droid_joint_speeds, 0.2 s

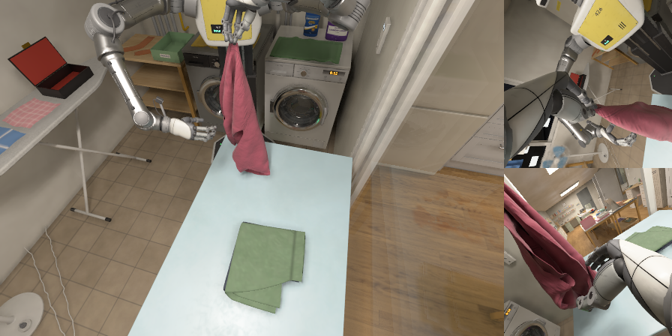R joints 91 43 -127 74 -145 -56 -57, 575 -73 302, -63 65 -42, 72 69 0, 70, tips 12 8 133, 25 93 135, 6 94 135, -11 94 131. L joints 82 53 -36 101 136 -88 -73, 544 69 627, 18 -39 -90, 81 58 -9, 0, tips 18 -49 134, 27 -57 137, 5 -48 132, -11 -51 131. Torso joints 885. Base. Camera 1324 158 986, -60 -4 -80, -2 100 -4

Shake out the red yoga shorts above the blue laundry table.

[-0.01, -0.09, 0.01, -0.11, -0.07, -0.13, 0.06, 0.39, 0.001, 0.024, 0.000, 0.000, -0.016, 0.000, 0.000, -0.007, 0.000, 0.000, -0.011, 0.000, 0.00, 0.00, 0.00, 0.00, 0.00, 0.00, 0.00, 1.00, 0.000, 0.000, 0.000, 0.000, 0.000, 0.000, 0.000, 0.000, 0.000, 0.000, 0.000, 0.000, 0.000, 0.000, 0.000, 0.00]
